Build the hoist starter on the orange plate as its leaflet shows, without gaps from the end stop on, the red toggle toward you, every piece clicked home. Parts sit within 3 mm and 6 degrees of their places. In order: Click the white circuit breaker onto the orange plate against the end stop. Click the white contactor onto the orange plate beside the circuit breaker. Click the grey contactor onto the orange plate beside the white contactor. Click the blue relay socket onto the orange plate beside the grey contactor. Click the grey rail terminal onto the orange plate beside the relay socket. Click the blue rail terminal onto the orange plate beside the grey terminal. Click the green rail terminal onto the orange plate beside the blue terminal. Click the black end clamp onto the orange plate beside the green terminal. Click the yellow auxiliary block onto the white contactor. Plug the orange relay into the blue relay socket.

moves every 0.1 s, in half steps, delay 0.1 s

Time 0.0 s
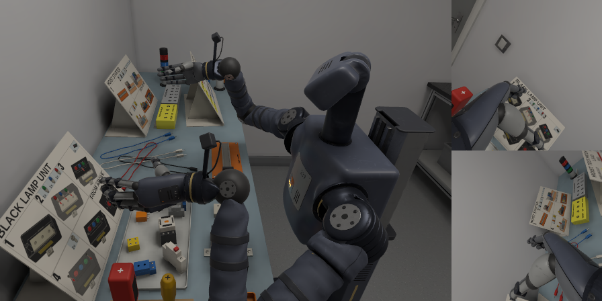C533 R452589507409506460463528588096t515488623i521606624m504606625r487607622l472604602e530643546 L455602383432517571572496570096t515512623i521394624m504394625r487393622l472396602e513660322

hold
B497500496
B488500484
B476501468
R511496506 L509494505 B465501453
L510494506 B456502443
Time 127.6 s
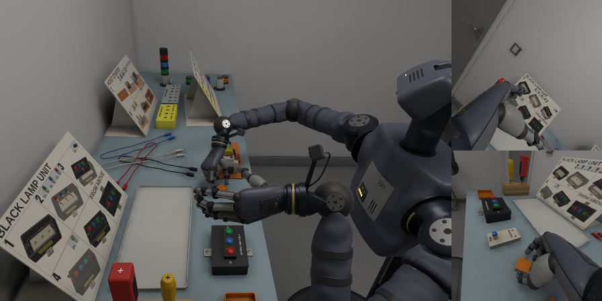C533 R504679471527592473433498426025t515519624i515575625m506544574r490541565l479539560e577632539 L503602377433517573573496568096t515512623i521394624m504394625r487393622l472396602e560660316

R500490489525500526500
R498492490525502526500
R499496492525502526500
R500496491523500527500
R503496492523500527500
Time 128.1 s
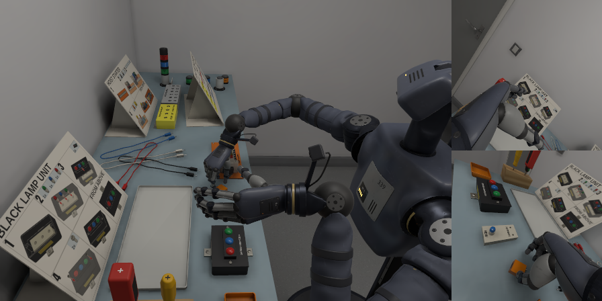C533 R503678470503600496432499426025t515519624i515575625m506544574r490541565l479539560e578629541 L503602377433517573573496568096t515512623i521394624m504394625r487393622l472396602e560660316

R504496494525500526500
R505494496525500526500
R507492497525498526500
R511496500525498526500
R513500501525500526500
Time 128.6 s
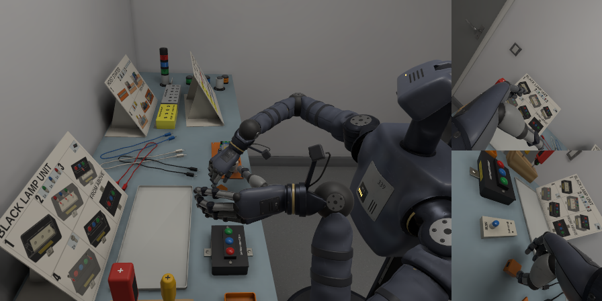C533 R503676469477595520433500426025t515519624i515575625m506544574r490541565l479539560e579628541 L503602377433517573573496568096t515512623i521394624m504394625r487393622l472396602e560660316

R515502500525500526500
R514504498523500527500
R514506498519500522500e500506500
R513508499516500517500e497506499
R509508500513500514500e496506495
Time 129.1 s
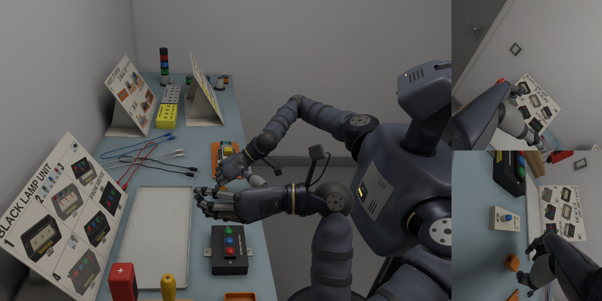C533 R507676470457582538433499426025t515519624i515575625m506544574r490541565l479539560e579630541 L503602377433517573573496568096t515512623i521394624m504394625r487393622l472396602e560660316

R506510499509500509500e500510500
R502506499504498505500e499506498
R500502500
hold
hold
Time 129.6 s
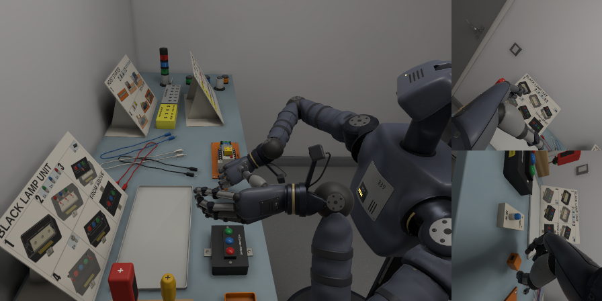C533 R507678470452577542434500425025t515519624i515575625m506544574r490541565l479539560e579632541 L503602377433517573573496568096t515512623i521394624m504394625r487393622l472396602e560660316

R501514502
R501528502499502498500
R500530500
R502524499
R502514499
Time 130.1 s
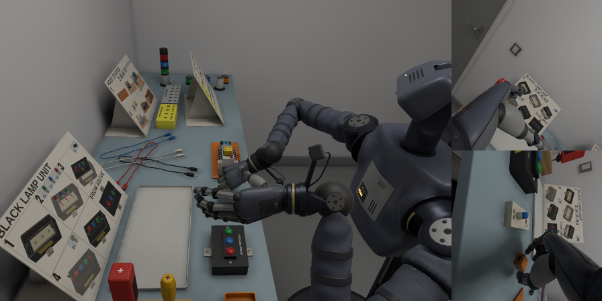C533 R507683470453577543433500426025t515519624i515575625m506544574r490541565l479539560e579633540 L503602377433517573573496568096t515512623i521394624m504394625r487393622l472396602e560660316

hold
hold
R502506499500502500500t500503500i500496500
R504508498t500504500i500495500
R504506498501502502500t500504500i500495500
Rt500503500i500495500
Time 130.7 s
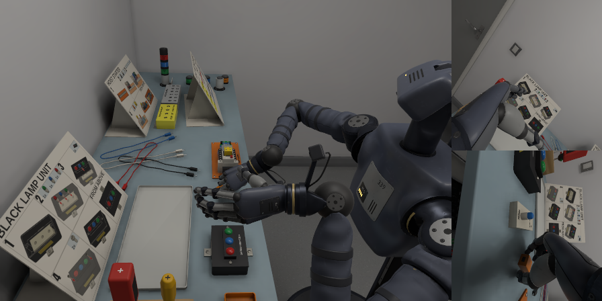C533 R508685470453577543432500426020t515522624i515571625m506544574r490541565l479539560e579635540 L503602377433517573573496568096t515512623i521394624m504394625r487393622l472396602e560660316

Rt500503500i500495500
Rt500503500i500495500
Rt500503500i500494500
R500498500499500498500t500503500i500499499
R496492502496502495500t500506499i501492498
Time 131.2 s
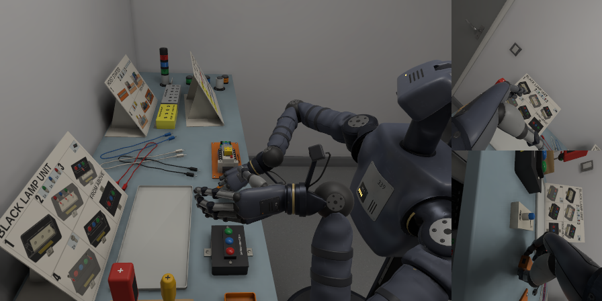C533 R508685470453577543432500427014t515525624i515566626m506544574r490541565l479539560e579635540 L503602377433517573573496568096t515512623i521394624m504394625r487393622l472396602e560660316

R491484504492506493500t501521494i503479492m500500497r500500498l500500498
R486480508488510488500t504533487i506467485r500500497
R479476512485512485500t504536484i506466483m500500497l501500497
R476474515480514480500i507466483m500500497r500500497
R474470520478516479500t504535485m500500497r500500497l501501497
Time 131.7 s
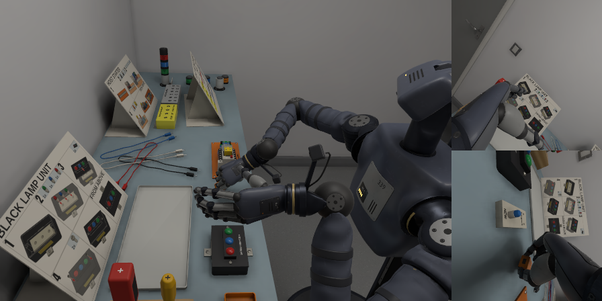C533 R505681472465586538426500432011t515528624i516564625m506544571r490541563l479539557e578631540 L503602377433517573573496568096t515512623i521394624m504394625r487393622l472396602e560660316

R475466527476518480500i506465483m500500497
R474460531476520480500m500500497r500501497l500500498
R475454537475520483500m500500497l500500498
R478450543475518483500
R480448548475518483500m500500497r500501498l500501498
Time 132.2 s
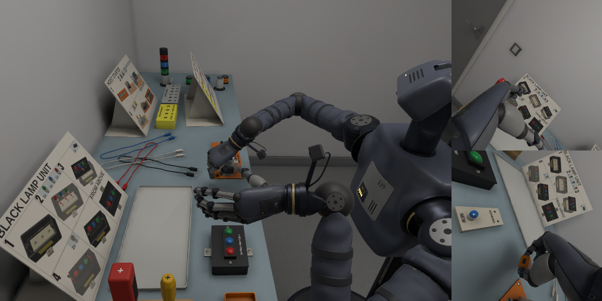C533 R499671480487597520415500447011t515528624i516564625m506544566r490541559l479540553e580626542 L503602377433517573573496568096t515512623i521394624m504394625r487393622l472396602e560660316

R481448555474518485500
R484448562472516486500
R490450566470516487500m500501499r500501499l500501499
R493454569470514487500
R497456571470514487500
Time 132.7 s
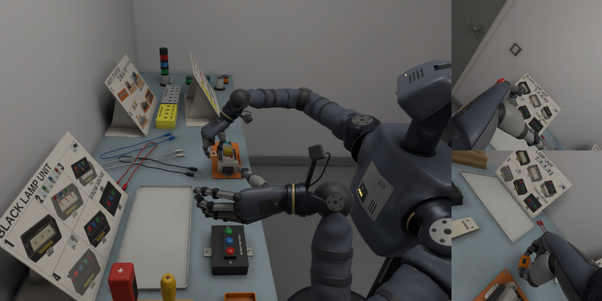C533 R495657495503600493408500461012t515528624i516564625m506545563r490543557l478541551e586623545 L503602377433517573573496568096t515512623i521394624m504394625r487393622l472396602e560660316

R502462574468514488500
R507468576468512488500e524490509
R513474578469512490500e524488509
R517482573470514492500
R523496566470514492500
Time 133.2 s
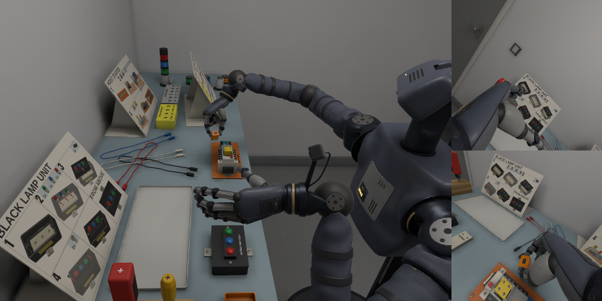C533 R497647515510592463404500473012t515528624i516564625m506545563r490543556l478542551e593620547 L503602377433517573573496568096t515512623i521394624m504394625r487393622l472396602e560660316

R524508559468514492500
R525520550468514492500
R527534541468514492500
R529548531469514494500
R527558525472514497500
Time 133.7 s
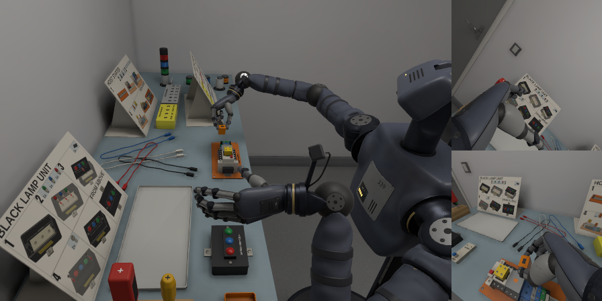C533 R505652528509576435401500486012t515528624i516564625m506545563r490543556l478542551e603620549 L503602378433517573573496568096t515512623i521394624m504394625r487393622l472396602e560660316

R522562519477512497500
R516562511484508498500
R509550505493504499500
R503534501497502499500
R500518500
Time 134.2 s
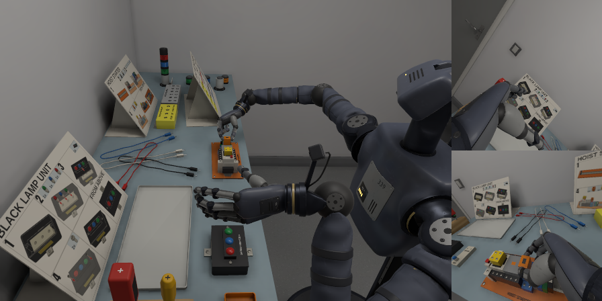C533 R509667531504565424400500494012t515528624i516564625m506545563r490543556l478542551e605621549 L503602378433517573573496568096t515512623i521394624m504394625r487393622l472396602e560660316

hold
hold
hold
R501498497505500498500
R500500496509502496500
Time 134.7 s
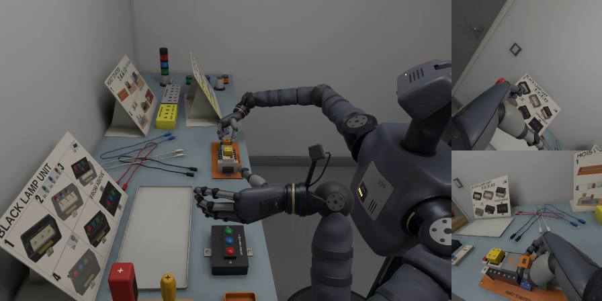C533 R509668531505566425400501494012t515528624i516564625m506545563r490543556l478542551e605621549 L503602378433517573573496568096t515512623i521394624m504394625r487393622l472396602e560660316

R498506496
R499510498502502499500
R496510500502500499500
R494504501
R497504503
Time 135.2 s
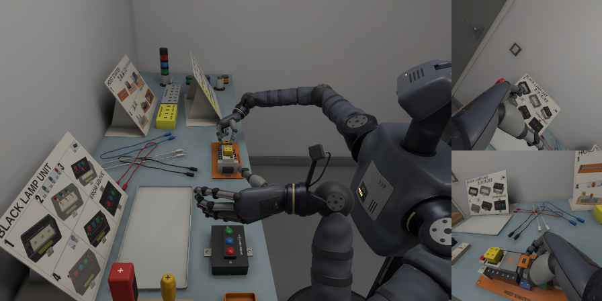C533 R508670531505568427400503495012t517528624i516564625m506545563r490543556l478542551e604621549 L503602377433517573573496568096t515512623i521394624m504394625r487393622l472396602e560660316

R502504504
R507504501
R511504500
R509506496
R503506492
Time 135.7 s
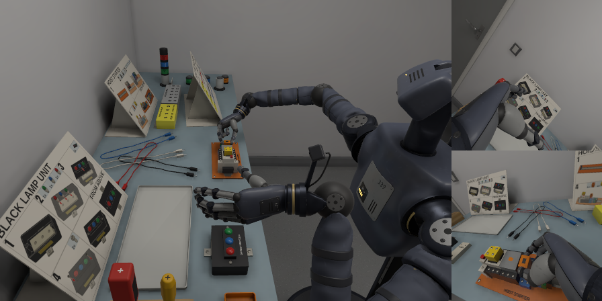C533 R509670531505568427400502496012t515528624i516564625m506545563r490543556l478542551e605620549 L503602377433517573573496568096t515512623i521394624m504394625r487393622l472396602e560660316

R498506495
R493506499
R496506502
R501508502
R502514504500492509500
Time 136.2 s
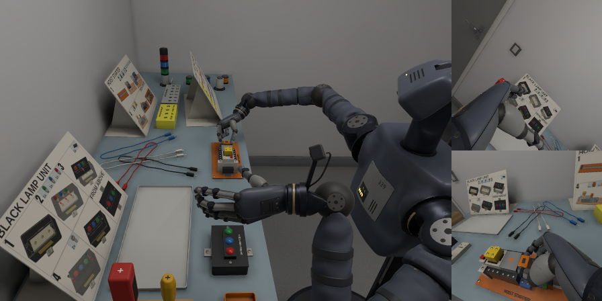C533 R509670531505568427400502495012t516528624i516564625m506545563r490543556l478542551e605621549 L503602377433517573573496568096t515512623i521394624m504394625r487393622l472396602e560660316

R501518502499482518500
R501524502499482518500
R501530502498484516500
R502534504499486513500
R503538501500488509500
